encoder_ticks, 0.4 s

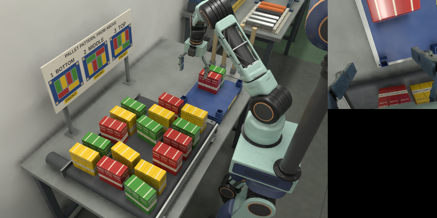R joints 19 45 -35 93 31 52 32, 425 -368 130, 1 -1 -100, -99 12 -1, 124. Torso joints 424. Base. Camera 56 843 1065, 29 -66 -69, -91 -41 0
2258,2563,1648,3104,2404,2635,2407,124,424,0,0,2048

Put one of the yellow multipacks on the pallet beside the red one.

2110,2538,1643,3134,2396,2634,2541,124,424,0,0,2048
